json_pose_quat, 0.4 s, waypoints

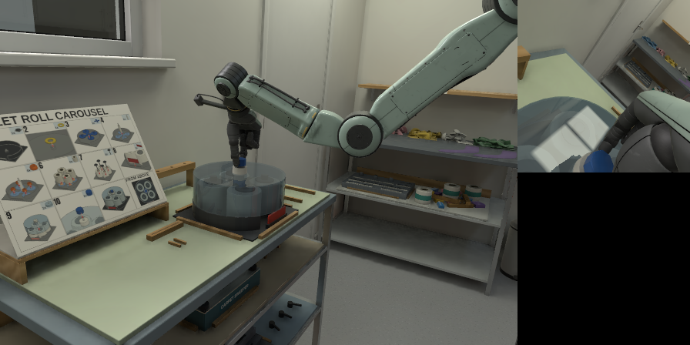R 701 72 1059, -1 0 -100, 26 -96 0, 18, tips 20 31 149, 21 81 150, 9 55 75, -13 52 67. Base. Camera 23 988 1342, 53 -80 -27, -82 -56 5
{"arm": {"position": [0.701, 0.072, 1.059], "rotation": [0.000, 0.991, 0.133, -0.003], "gripper": 0.018, "thumb": [0.020, 0.031, 0.149], "index": [0.021, 0.081, 0.150], "middle": [0.009, 0.055, 0.075], "ring": [-0.013, 0.052, 0.067]}, "base": [0.000, 0.000, 0.000]}

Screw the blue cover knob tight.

{"arm": {"position": [0.701, 0.073, 1.060], "gripper": 0.024, "thumb": [0.020, 0.026, 0.149], "index": [0.021, 0.085, 0.150]}}
